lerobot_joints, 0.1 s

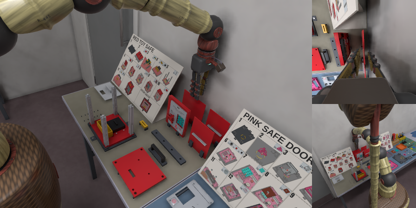R joints 8 40 21 53 1 62 -98, 803 -98 992, 7 1 -100, 100 0 7, 26. Torso joints 233. Base. Camera 207 -564 1514, 48 60 -63, 81 -58 7
{"j1.pos": 7.6, "j2.pos": 39.9, "j3.pos": 21.3, "j4.pos": 53.1, "j5.pos": 1.0, "j6.pos": 61.5, "j7.pos": -98.0, "grip.pos": 20, "t1.pos": 232.7, "forward.pos": 0.0, "left.pos": 0.0, "turn_left.pos": 0.0}

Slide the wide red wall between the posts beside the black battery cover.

{"j1.pos": 7.6, "j2.pos": 39.6, "j3.pos": 21.5, "j4.pos": 53.4, "j5.pos": 1.1, "j6.pos": 61.0, "j7.pos": -98.0, "grip.pos": 20, "t1.pos": 232.7, "forward.pos": 0.2, "left.pos": -0.1, "turn_left.pos": 0.0}
